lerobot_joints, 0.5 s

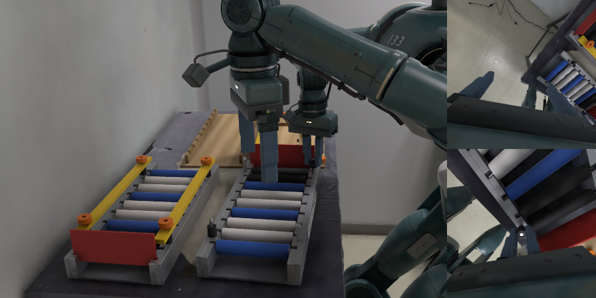R joints 85 35 -99 133 -101 85 34, 285 -93 87, 0 0 -100, 91 -41 0, 17. L joints 135 83 -108 102 -79 115 -139, 355 459 310, -1 0 -100, 35 -93 0, 110. Torso joints 329. Base. Camera 268 1169 590, 18 -92 -35, -98 -16 -6
{"right_j1.pos": 84.9, "right_j2.pos": 34.9, "right_j3.pos": -98.5, "right_j4.pos": 133.3, "right_j5.pos": -100.7, "right_j6.pos": 84.6, "right_j7.pos": 33.7, "right_grip.pos": 16, "left_j1.pos": 134.9, "left_j2.pos": 82.9, "left_j3.pos": -108.3, "left_j4.pos": 101.7, "left_j5.pos": -78.8, "left_j6.pos": 114.8, "left_j7.pos": -138.9, "left_grip.pos": 100, "t1.pos": 329.0, "forward.pos": 0.0, "left.pos": 0.0, "turn_left.pos": 0.0}

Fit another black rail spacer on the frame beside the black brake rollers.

{"right_j1.pos": 83.3, "right_j2.pos": 34.7, "right_j3.pos": -99.9, "right_j4.pos": 132.7, "right_j5.pos": -103.1, "right_j6.pos": 83.8, "right_j7.pos": 33.6, "right_grip.pos": 10, "left_j1.pos": 134.9, "left_j2.pos": 82.9, "left_j3.pos": -108.3, "left_j4.pos": 101.7, "left_j5.pos": -78.8, "left_j6.pos": 114.8, "left_j7.pos": -138.9, "left_grip.pos": 100, "t1.pos": 329.0, "forward.pos": -0.1, "left.pos": 0.2, "turn_left.pos": 0.0}
